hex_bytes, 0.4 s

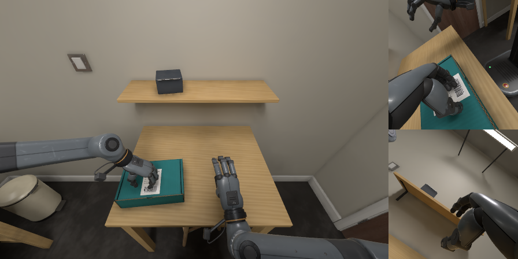R 83 463 295, -11 37 92, -5 -93 36, 62, tips 17 7 124, 27 86 125, 6 86 125, -16 86 121. L -204 552 286, -16 98 -9, -98 -17 -12, 38, tips 17 -20 124, 26 -73 125, 6 -75 125, -15 -74 121. Base. Head 0 42. Camera 1441, 0 67 74, 100 0 0

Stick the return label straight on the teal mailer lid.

8008008008008008005B18008008008008008008008008008008008008AE7F688F8008008009D880080080080080080080080E7FC800800800800800800800800
